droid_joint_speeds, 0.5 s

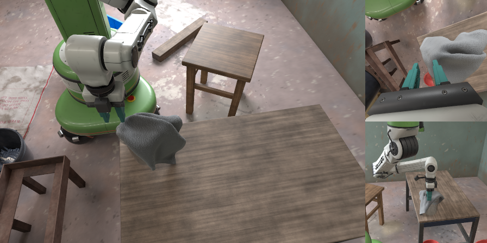R joints 58 -53 -71 135 -51 -105 -6, 512 149 181, 0 0 -100, 14 99 0, 35. Torso joints 278. Camera 934 279 723, -56 9 -82, 17 99 0

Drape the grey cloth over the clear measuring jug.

[0.02, 0.00, -0.07, 0.05, -0.05, -0.06, -0.03, 0.52, 0.000]
